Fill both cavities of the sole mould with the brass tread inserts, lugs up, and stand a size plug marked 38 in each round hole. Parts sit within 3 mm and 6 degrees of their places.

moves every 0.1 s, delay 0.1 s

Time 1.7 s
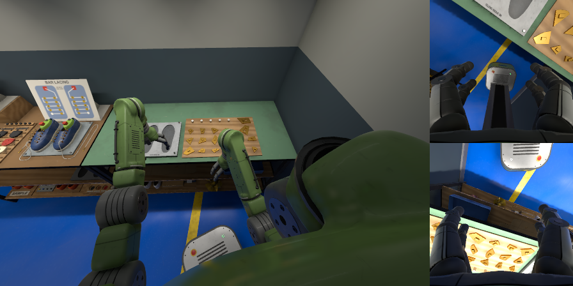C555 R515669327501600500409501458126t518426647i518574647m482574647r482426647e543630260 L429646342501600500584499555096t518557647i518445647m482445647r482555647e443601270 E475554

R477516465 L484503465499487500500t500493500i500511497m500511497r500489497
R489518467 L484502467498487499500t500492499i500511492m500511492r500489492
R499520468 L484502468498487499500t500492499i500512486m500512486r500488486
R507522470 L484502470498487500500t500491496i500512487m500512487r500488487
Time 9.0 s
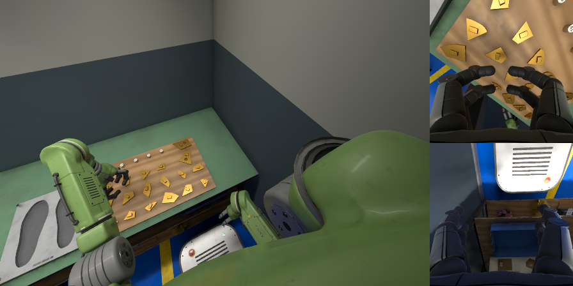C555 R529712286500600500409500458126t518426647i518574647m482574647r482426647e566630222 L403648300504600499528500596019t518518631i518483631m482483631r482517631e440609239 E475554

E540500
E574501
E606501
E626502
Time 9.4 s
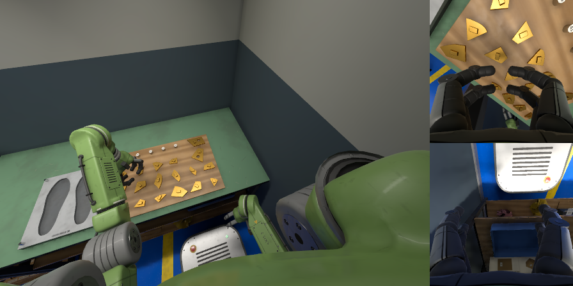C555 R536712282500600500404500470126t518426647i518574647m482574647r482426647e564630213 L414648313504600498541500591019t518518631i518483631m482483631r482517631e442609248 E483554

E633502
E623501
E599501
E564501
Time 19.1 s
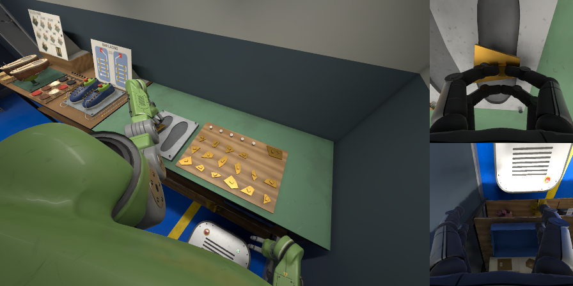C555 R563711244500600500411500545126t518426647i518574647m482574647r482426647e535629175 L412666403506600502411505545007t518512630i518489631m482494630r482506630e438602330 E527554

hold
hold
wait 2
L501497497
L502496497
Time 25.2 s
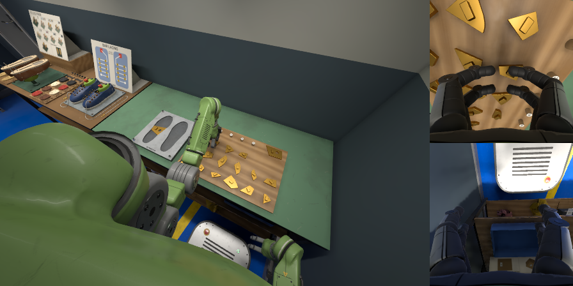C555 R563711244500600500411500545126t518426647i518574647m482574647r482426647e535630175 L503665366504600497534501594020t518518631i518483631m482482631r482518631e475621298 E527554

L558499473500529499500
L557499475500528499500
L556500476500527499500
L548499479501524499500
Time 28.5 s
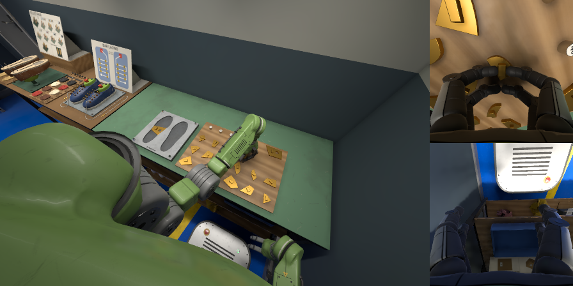C555 R562711244500600500411500545126t518426647i518574647m482574647r482426647e534630175 L544673348502600496589500545011t518514630i518488630m482492631r482508631e492622294 E527554

Lt500493497i500510495m500508494r500491494
Lt500489494i500516491m500514489r500486489
Li500516491m500514490r500486490
Lt500489495i500517491m500515490r500485490
hold
Li500517490
L499500500t500490494
L499495500
L499488500
L494479500500497500500
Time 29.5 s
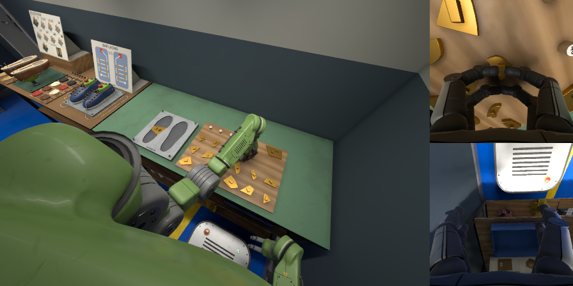C555 R562711244500600500411500545126t518426647i518574647m482574647r482426647e534630175 L544673348502600495589500545007t518511630i518489630m482495629r482505629e492621294 E527554

L486475501500493500500
L473480503500487500500
L461489505500482500500
L450496508500477500500
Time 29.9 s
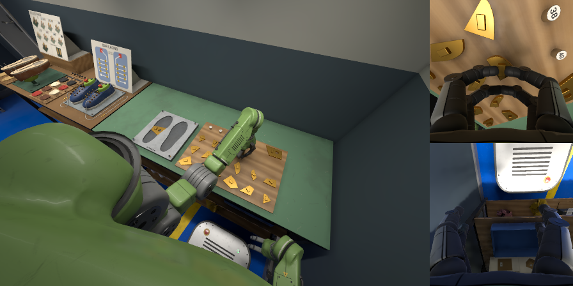C555 R562711244500600500411500545126t518426647i518574647m482574647r482426647e534630175 L538664349503600496584500554007t518511630i518489630m482495629r482505629e488619293 E527554

L442499510500473501500
L438500510499471501500
L437500510499471501500
L437499511499471501500
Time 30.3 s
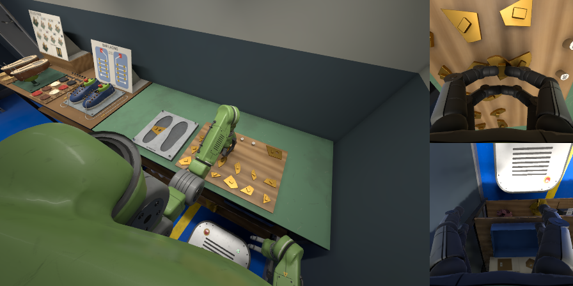C555 R563711244500600500411500545126t518426647i518574647m482574647r482426647e534630175 L514663353505600497557500582007t518511630i518489630m482495629r482505629e477622289 E527554

L436499511499471501500
L436499511500471501500
L435500511500470502500
L434500511499470502500e485497504
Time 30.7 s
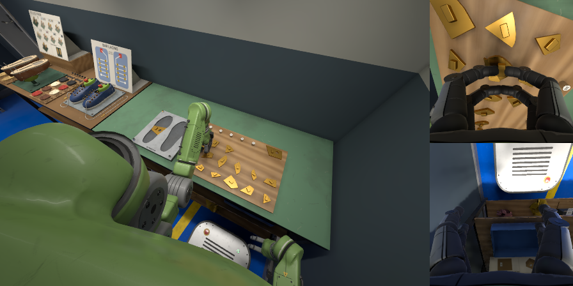C555 R563711244500600500411500545126t518426647i518574647m482574647r482426647e535630175 L487663357506600498518501598007t518511630i518489630m482495629r482505629e469623287 E527554

L434500512499471501500
L434499512500471501500
L435499511500471501500
L439499510500473501500
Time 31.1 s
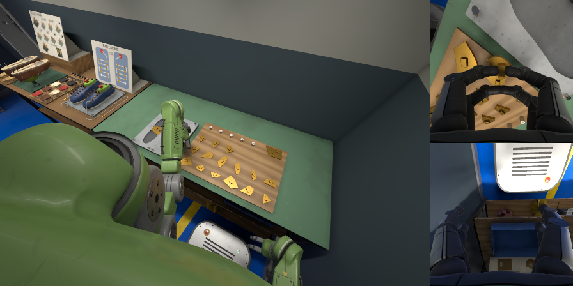C555 R563712244500600500411500545126t518426647i518574647m482574647r482426647e535630175 L459664363506600499474502597007t518511630i518489630m482495629r482505629e462624289 E527554

L447500508500477501500
L460503505500482501500
L473508503500488501500
L486510502500494501500
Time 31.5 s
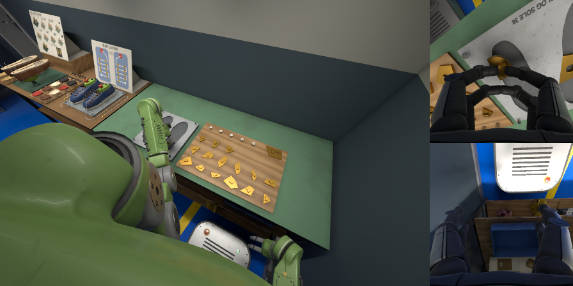C555 R563711244500600500411500545126t518426647i518574647m482574647r482426647e535630175 L437665366506600501443503582007t518511630i518489630m482495629r482505629e455624295 E527554

L495509501
hold
L501500499501500501500
hold
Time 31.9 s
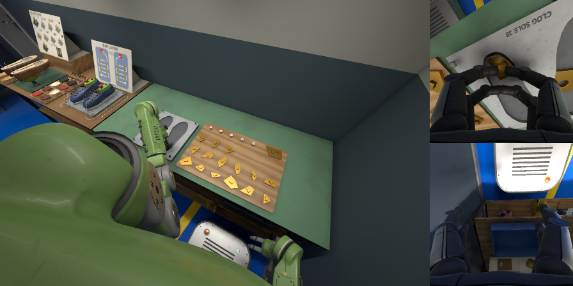C555 R563711244500600500411500545126t518426647i518574647m482574647r482426647e535630175 L433669367506600501438503579007t518511630i518489630m482495629r482505629e453625296 E527554

hold
L500499499
hold
hold
L501499499
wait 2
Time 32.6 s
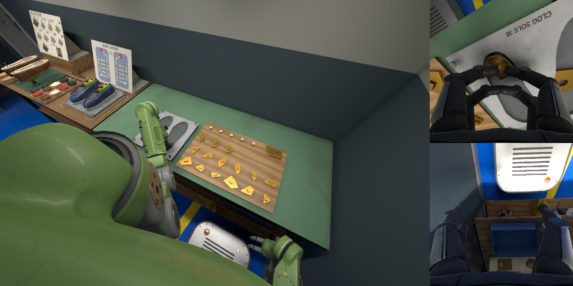C555 R563711244500600500411500545126t518426647i518574647m482574647r482426647e535630175 L433669367505600501438502579007t518511630i518489630m482495629r482505629e454626295 E527554

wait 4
L500501499500499500500
L500503498501499500500
L500505499501499500500
L500507499
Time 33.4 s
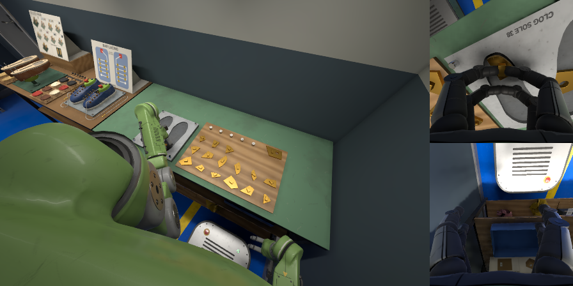C555 R563711244500600500411500545126t518426647i518574647m482574647r482426647e535630175 L433670367505600502438502578007t518511630i518489630m482495629r482505629e454626295 E527554

L500505499
L499503498
L499502498
L500501499
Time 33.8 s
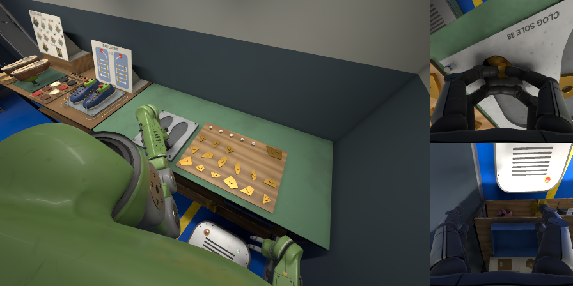C555 R563711244500600500411500545126t518426647i518574647m482574647r482426647e535630175 L432673366505600502437502578007t518511630i518489630m482495629r482505629e454628294 E527554

L500500499
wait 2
Lt500492495i500514492m500511493r500489493
Lt500497499i500505498m500504498r500496498
Lt500501500i500499500m500499500r500501500
hold
Lt500502500i500498500m500499500r500501500
Lt500502500i500498500m500498500r500502500
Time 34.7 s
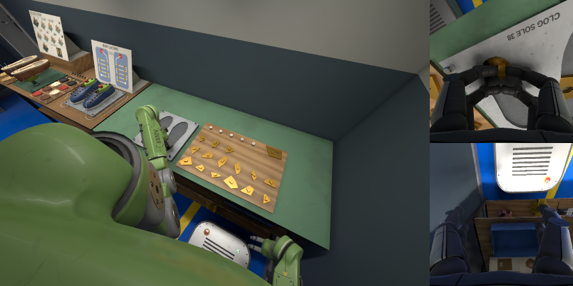C555 R563711244500600500411500545126t518426647i518574647m482574647r482426647e535630175 L432673366505600502437502578011t518513630i518487631m482493629r482507630e454628294 E527554

Lt500505500i500496500m500494500r500506500
Lt500505500m500493500r500507500
Lm500494501r500506501
Lm500496501r500504501
L501499500i500499500
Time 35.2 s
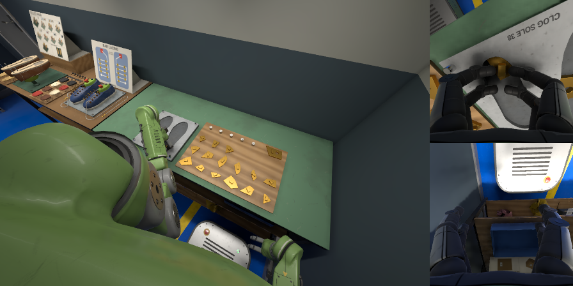C555 R563711244500600500411500545126t518426647i518574647m482574647r482426647e535630175 L432673366505600502437502578019t518518630i518483631m482486629r482514630e454628294 E527554

L501494500t500499500
L502488499t500500501i500498500m500498500r500502500
L510483496500503499500t500499500i500499500
L520483492500506500500i500501500
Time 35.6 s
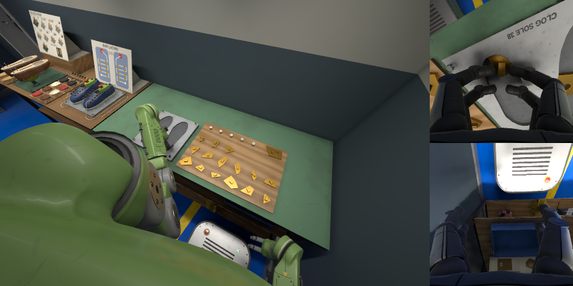C555 R563711244500600500411500545126t518426647i518574647m482574647r482426647e535630175 L433671366505600502437501578020t518518630i518482631m482484630r482516630e454627294 E527554

L534488487500510500500t500499500i500501500r500501500
L546496482500513500500
L556499479500516500500
L562500476500518500500
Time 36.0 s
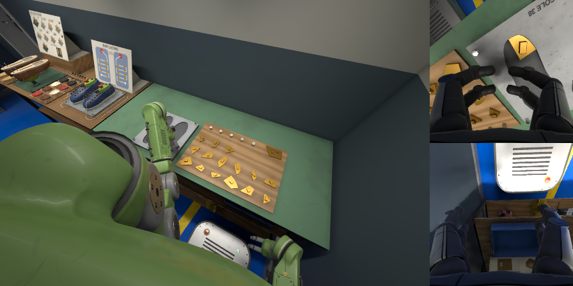C555 R563711244500600500411500545126t518426647i518574647m482574647r482426647e535630175 L446666361505600502449501586019t518518631i518483631m482483630r482517630e459626288 E527554

Re500501500 L565500475499519500500e514496475
L565500475499519499500e511496479
L564500476500519499500e509500484
L564500476500519499500e507501488
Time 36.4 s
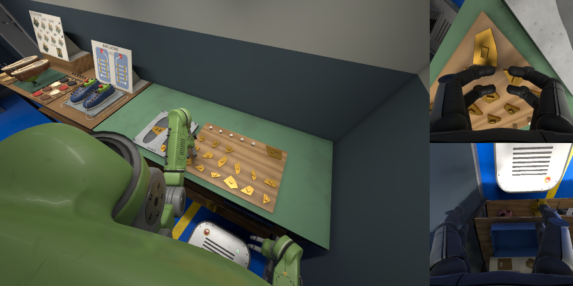C555 R563712244500600500411500545126t518426647i518574647m482574647r482426647e535630175 L473666351505600501474501597019t518517631i518483631m482483630r482517630e465626278 E527554

L563500476500519499500
L564501475499519499500
L564501475499519499500
L564500476500519499500
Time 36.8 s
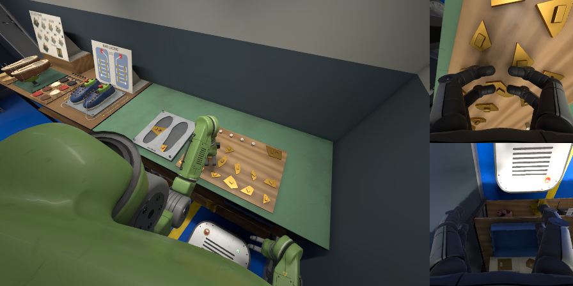C555 R563712244500600500411500545126t518426647i518574647m482574647r482426647e535630175 L501666341504600500502500600019t518517631i518483631m482483630r482517630e469627274 E527554

L563500476500519499500
L563500476500519498500
L562500476500519498500
L560499476500518499500
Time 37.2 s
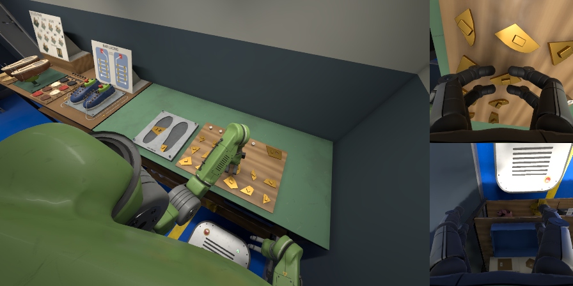C555 R563712244500600500411500545126t518426647i518574647m482574647r482426647e535630175 L528666330504600499530500595019t518517631i518483631m482483630r482517630e476627277 E527554

L553499479500516499500
L544499483500513499500
L530499489499509498500
L518499493499506498500
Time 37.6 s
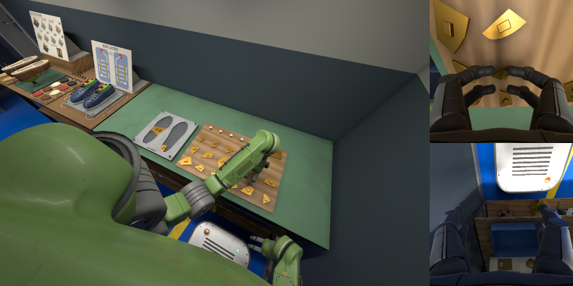C555 R562712244500600500411500545126t518426647i518574647m482574647r482426647e534630175 L551666321503600498552500585019t518517631i518483631m482483630r482517630e488625281 E527554

L508500497
hold
hold
hold
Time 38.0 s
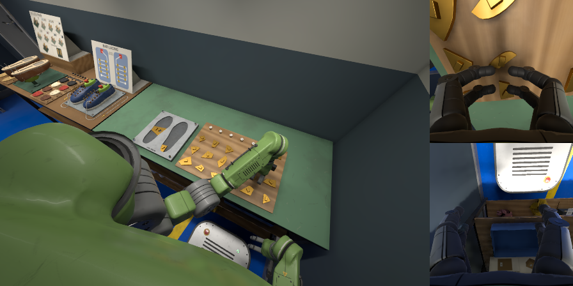C555 R562712244500600500411500545126t518426647i518574647m482574647r482426647e534630175 L556666320504600497557500582019t518517631i518483631m482483630r482517630e491624281 E527554

hold
hold
L499499500
L499499501
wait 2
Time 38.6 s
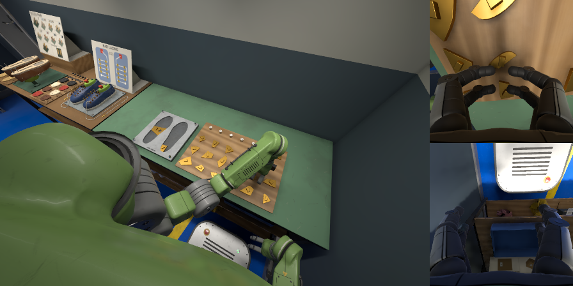C555 R562712244500600500411500545126t518426647i518574647m482574647r482426647e534630175 L556666320504600497557500582019t518517631i518483631m482483630r482517630e491624281 E527554

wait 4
L499501499501502500500
L499504499501504500500
L498508499500508500500
L498511499500510500500
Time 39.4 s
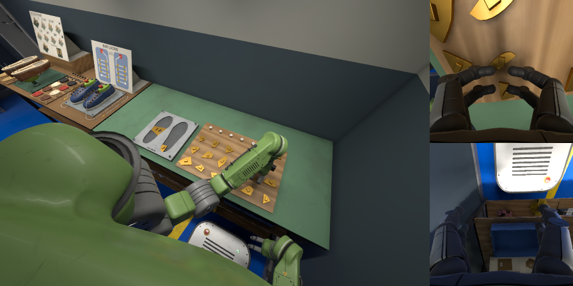C555 R562712244500600500411500545126t518426647i518574647m482574647r482426647e534630175 L556667320504600498559500581019t518517631i518483631m482483630r482517630e491625281 E527554

L498512499500509500500
L498512499500506500500t500497500i500503500m500502501r500497500
L499509499t500495500i500505500m500504501r500495500
L499505499i500505500m500505500
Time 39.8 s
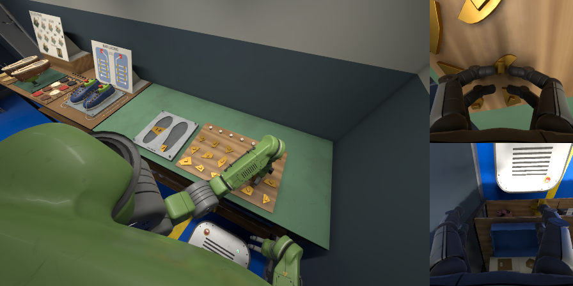C555 R562712244500600500411500545126t518426647i518574647m482574647r482426647e534630175 L555672319503600497569500573018t518517631i518483631m482483630r482517630e490627281 E527554

L500503500t500496500i500505500m500505500r500495500
L499504500t500499500i500502500m500505500r500495500
Lt500502500i500500499m500505500r500495500
Lm500505500r500495500
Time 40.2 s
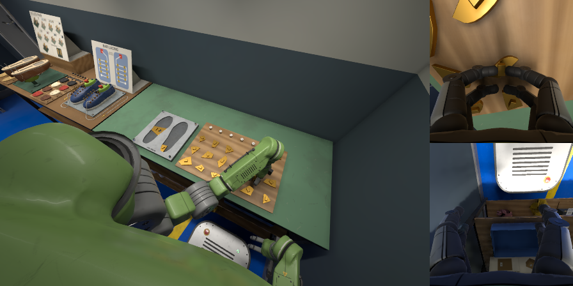C555 R562712244500600500411500545126t518426647i518574647m482574647r482426647e534630175 L555674320504600497569500572009t518512631i518487631m482489631r482511631e490627281 E527554

Lm500505500r500495500
Lt500498499i500504499m500503498r500497498
Lt500493497i500510495m500509493r500492494
Lt500489494i500516491m500514489r500486489
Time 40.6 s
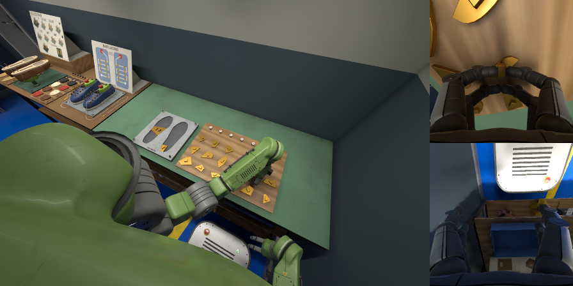C555 R562712244500600500411500545126t518426647i518574647m482574647r482426647e534630175 L555674320504600497569500573009t518513630i518488630m482494631r482506630e490627281 E527554

Li500516491m500514490r500486490
Lt500489494i500517491m500515490r500485490
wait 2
L499495500i500517490
L499488500
L495479502500498500500
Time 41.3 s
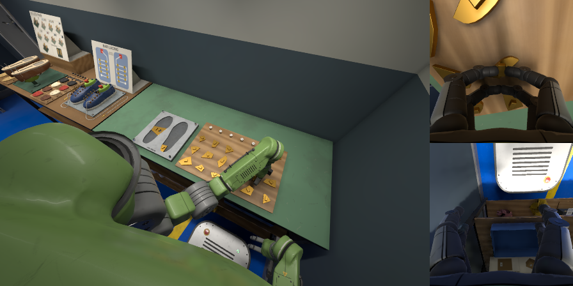C555 R562712244500600500411500545126t518426647i518574647m482574647r482426647e534630175 L555674320503600497569500573007t518511630i518489630m482494629r482506629e490627281 E527554

L487475505500495500500
L475481510500489500500
L464489516500483500500
L452495521500478500500
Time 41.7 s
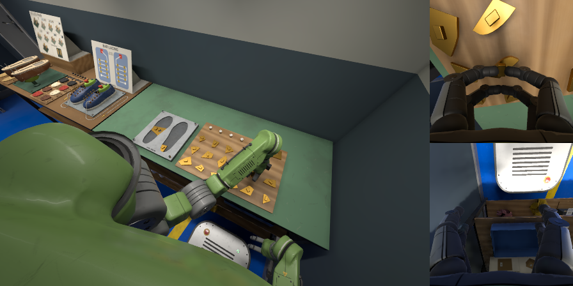C555 R562712244500600500411500545126t518426647i518574647m482574647r482426647e534630175 L549665322504600497562500578007t518511630i518489630m482494629r482506629e487624280 E527554

L444499525500474501500
L440500526499473501500
Re500501500 L439500527499472501500e478497493
L439500527500472501500e481496495
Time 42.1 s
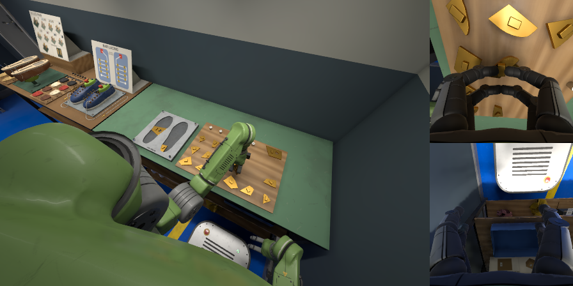C555 R563712244500600500411500545126t518426647i518574647m482574647r482426647e534630175 L527664332505600498530500595007t518511630i518489630m482494629r482506629e476626278 E527554

L439500527500472501500e485498497
L438500527500472502500e489499501
L436500527500472502500e491500505
L436500527500472501500e491500509
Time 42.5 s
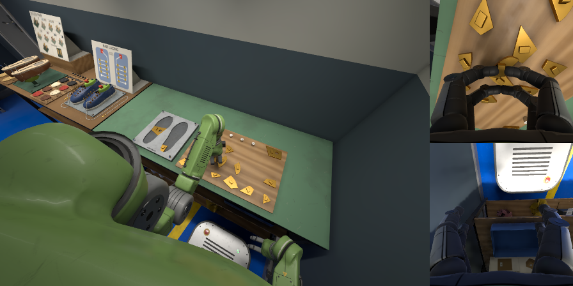C555 R563712244500600500411500545126t518426647i518574647m482574647r482426647e535630175 L501664344506600500489501599007t518511630i518489630m482494629r482506629e469625276 E527554

L436499527500472501500e491499513
L436499527500472501500e491498516
L435499527500472501500e489498520
Re501498500 L434499526500472502500e486499525
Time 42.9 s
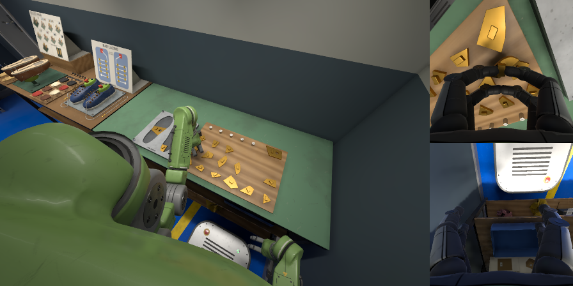C555 R563711244500600500411500545126t518426647i518574647m482574647r482426647e535630175 L473664355506600501450502586007t518511630i518489630m482494629r482506629e465625282 E527554

L434499526500471502500
L434499526500471501500
L434500525500472501500
L434499524501472501500
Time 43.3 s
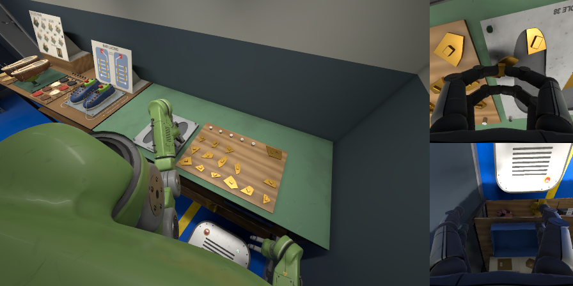C555 R563712244500600500411500545126t518426647i518574647m482574647r482426647e535630175 L445665367505600502419503558007t518511630i518489630m482495629r482505629e458624293 E527554

L435498523501472501500
L440498521501475501500
L446498519501478501500
L460502513501483501500
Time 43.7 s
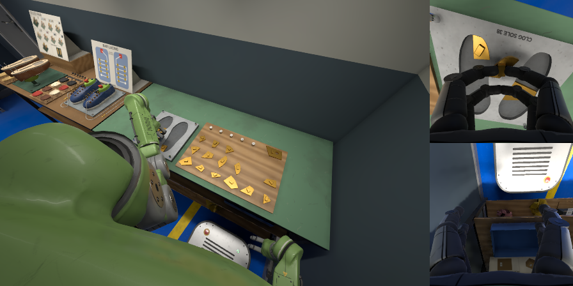C555 R563712244500600500411500545126t518426647i518574647m482574647r482426647e535630175 L418665377504600503402503522007t518511630i518489630m482495629r482505629e446621306 E527554

L474507508501488502500
L487509504501493502500
L495508501
L499505499
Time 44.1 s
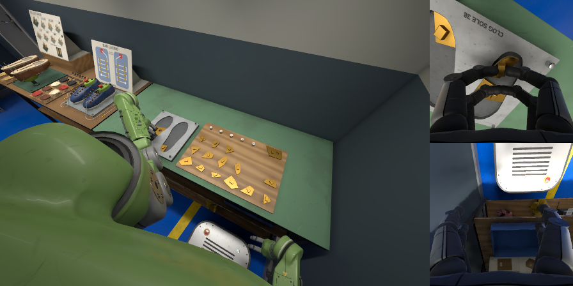C555 R563712244500600500411500545126t518426647i518574647m482574647r482426647e535630175 L406668381502600504400502503007t518511630i518489630m482495629r482505629e440619312 E527554

hold
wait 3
L501498499
hold
hold
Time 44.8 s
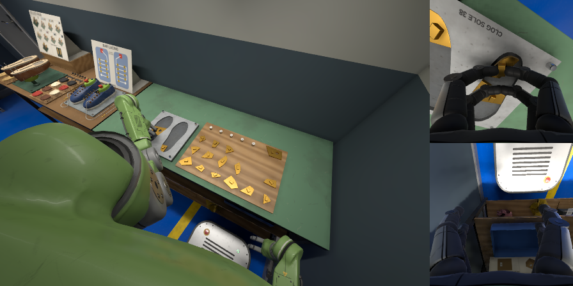C555 R563712244500600500411500545126t518426647i518574647m482574647r482426647e535630175 L405669381502600504400502503007t518511630i518489630m482495629r482505629e440619311 E527554

hold
L501499499
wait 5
L500501499
L500503498500500499500
L500505498
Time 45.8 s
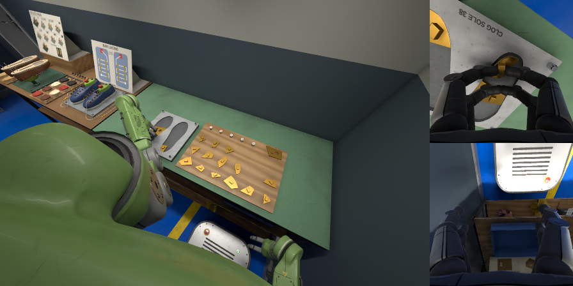C555 R563712244500600500411500545126t518426647i518574647m482574647r482426647e535630175 L405670381502600504400502503007t518511630i518489630m482495629r482505629e440620311 E527554

L500506499
L501504498
L501502497
L501502497
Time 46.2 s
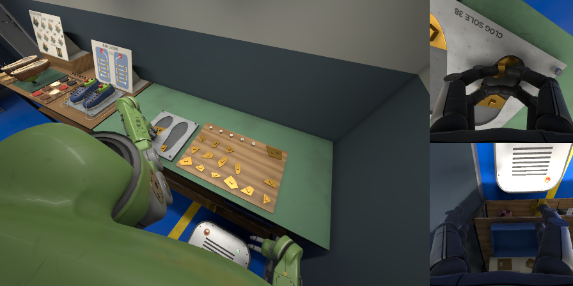C555 R563712244500600500411500545126t518426647i518574647m482574647r482426647e535630175 L405673381503600504400503503007t518511630i518489630m482495629r482505629e440620311 E527554

L501501498
L501500499
Lt500490495i500518489r500486491
hold
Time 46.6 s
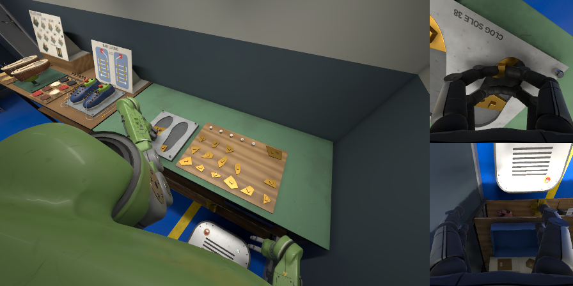C555 R563712244500600500411500545126t518426647i518574647m482574647r482426647e535630175 L405673380503600504400502503007t518511630i518489630m482495629r482505629e440621310 E527554

hold
L500499499t500495497i500509495m500508496r500492496
Lt500500499i500501500m500501500r500499500
Lt500501500i500499500m500499500r500501500
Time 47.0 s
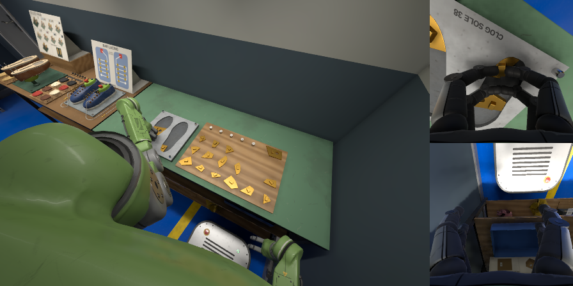C555 R563712244500600500411500545126t518426647i518574647m482574647r482426647e535630175 L405673381503600504400502503007t518512630i518489630m482494630r482505629e440621310 E527554

Lt500502499i500498499m500499499r500501499
Li500498499m500498499r500502499
Lt500503500i500498500m500498500r500502500
Lt500504500i500496500m500493500r500507500
L501499499t500502501m500493501r500507501
Li500499500m500494501r500506501
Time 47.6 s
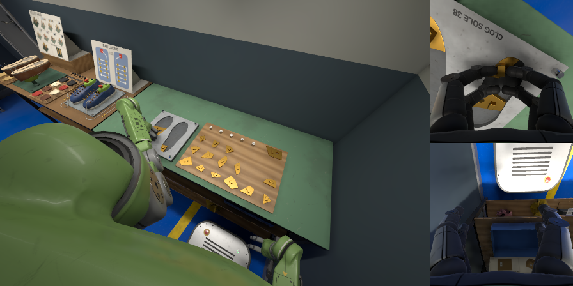C555 R563712244500600500411500545126t518426647i518574647m482574647r482426647e535630175 L405673381503600504400503503014t518515630i518485630m482491629r482508629e440621310 E527554

hold
L501496499r500502501
L501491499t500499500
L506485498501502500500t500505500i500495500m500494500r500506500
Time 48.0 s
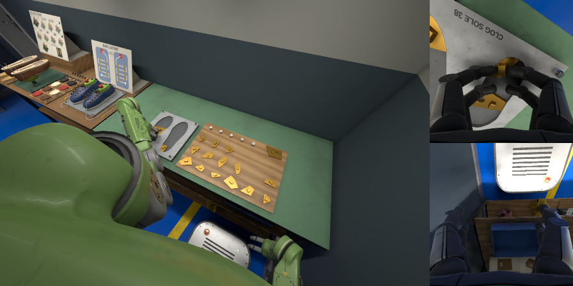C555 R563712244500600500411500545126t518426647i518574647m482574647r482426647e535630175 L405673381503600504400502503017t518516630i518483630m482485630r482515630e440621310 E527554

L515481497501504500500r500506500
L528484494501508500500
L541491491501513500500
L552497487501516500500
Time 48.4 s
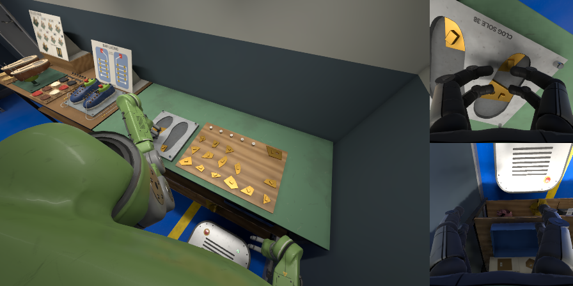C555 R563712244500600500411500545126t518426647i518574647m482574647r482426647e535630175 L410667380503600506400502507025t518521631i518480630m482480630r482520630e443621308 E527554

L561499484502518500500
L565500481502520499500
L566500479501521499500
L565500478501521499500
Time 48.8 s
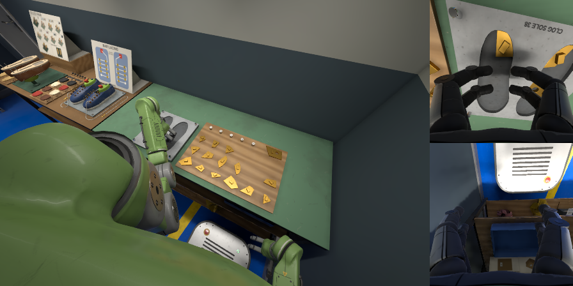C555 R563712244500600500411500545126t518426647i518574647m482574647r482426647e535630175 L437666373504600508406501535027t518522631i518479630m482479630r482522630e455627298 E527554

L564500477502520498500
L564500476502520497500
L563499474501521497500
L563500473501521498500
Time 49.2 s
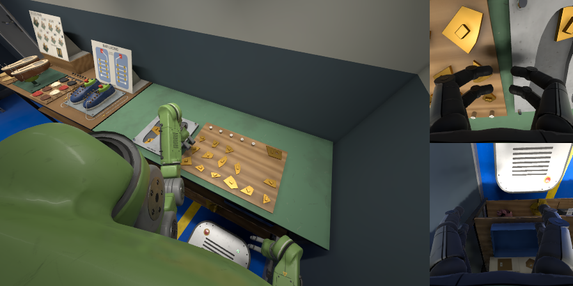C555 R563712244500600500411500545126t518426647i518574647m482574647r482426647e535630175 L464666364508599510421500561027t518522631i518479630m482479630r482522630e463630286 E527554

L562500472501521498500
L562500471501521497500
L561500470501520497500
L560500469501520497500
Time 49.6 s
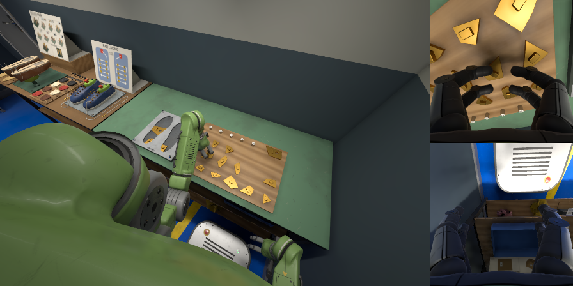C555 R563712244500600500411500545126t518426647i518574647m482574647r482426647e535630175 L488665354512599509441500580027t518522631i518479630m482479630r482522630e467632277 E527554

L559499467500521496500e505500492
L558499466500521496500e505500495
L557500465500520497500e507502498
L556500463500520497500e509502499
